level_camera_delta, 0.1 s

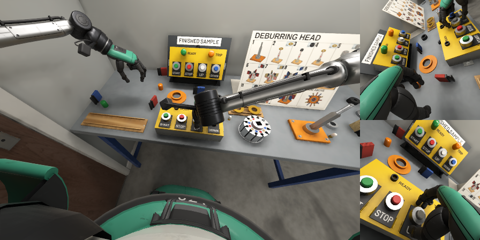R 63 389 272, 0 100 1, 18 -1 98, 45, tips 15 17 124, 24 77 126, 6 78 126, -10 40 64, -22 40 57. L -206 329 452, -1 100 -1, -97 -1 -23, 46, tips 15 -16 124, 24 -77 126, 6 -77 126, -10 -40 66, -21 -39 60. Base. Head 9 49. Camera 463, -1 82 57, 100 2 0

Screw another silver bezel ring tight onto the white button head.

R500501501500440500499t500500500i500500500m500499500r500500502l500500500 L500501500500500500499t501500500i500500500m500501500r500500500l501500500 B500500500 E500500
